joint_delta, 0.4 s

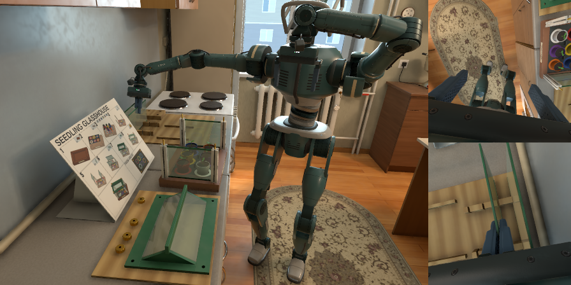R joints 78 90 -96 43 -52 71 -80, 329 -742 114, 39 15 -91, 41 -91 3, 3. L joints 126 21 -96 90 -57 97 -111, 414 53 378, 0 0 -100, 0 -100 0, 110. Torso joints 442. Base. Camera 1346 277 596, -79 -44 -42, -50 87 2

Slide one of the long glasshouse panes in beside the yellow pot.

R561541602598356573614497 L500501500501500500500500 B500500500
